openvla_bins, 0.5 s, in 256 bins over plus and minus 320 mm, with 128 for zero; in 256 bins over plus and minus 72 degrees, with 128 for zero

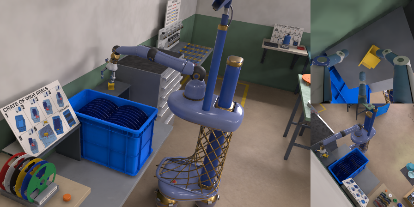R -377 -199 2240, -35 82 46, 93 22 31, 76, tips 0 -46 147, 40 23 147, -40 23 147. Base. Camera 1293, 10 -88 -47

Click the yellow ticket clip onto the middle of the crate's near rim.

128 132 130 128 128 128 136 128 128 128 128 128 128 128 128 128 128 128 128
